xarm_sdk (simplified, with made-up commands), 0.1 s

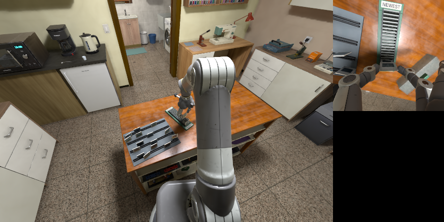R 645 -33 125, 7 -9 -99, 61 -78 11, 45, tips 0 -35 177, 30 126 156, 0 34 178, -30 126 156. Camera 20 151 832, 68 -5 -73, -7 -100 0
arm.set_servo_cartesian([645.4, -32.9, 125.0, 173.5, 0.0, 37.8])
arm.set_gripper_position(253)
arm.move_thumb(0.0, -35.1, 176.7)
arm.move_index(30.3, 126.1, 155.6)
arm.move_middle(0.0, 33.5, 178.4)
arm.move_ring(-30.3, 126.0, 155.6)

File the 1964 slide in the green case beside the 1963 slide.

arm.set_servo_cartesian([646.8, -34.8, 122.9, 173.7, 0.0, 35.8])
arm.set_gripper_position(171)
arm.move_thumb(0.0, -28.9, 175.7)
arm.move_index(30.3, 125.6, 156.0)
arm.move_middle(0.0, 22.1, 176.1)
arm.move_ring(-30.3, 125.6, 156.0)
